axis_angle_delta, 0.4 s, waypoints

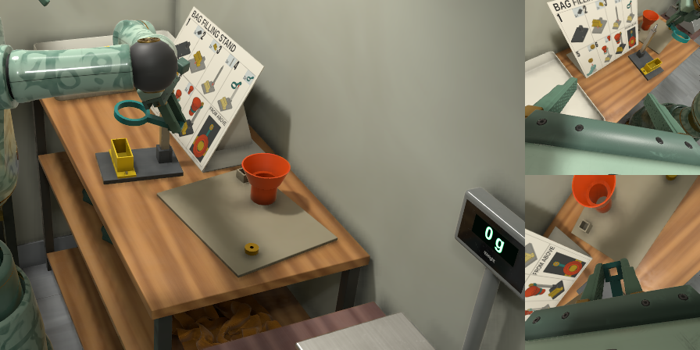R 493 -52 180, 41 -15 -90, -50 -86 -9, 28. L 309 448 308, 59 -50 -63, -67 -74 -4, 110. Camera 103 -1533 1003, 32 79 -52, 94 -33 8

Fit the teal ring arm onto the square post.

right position: -4.2 12.3 6.1; rotation: 0.22 0.02 0.97 29.1; gripper: 1.8
left position: 0.0 0.0 0.0
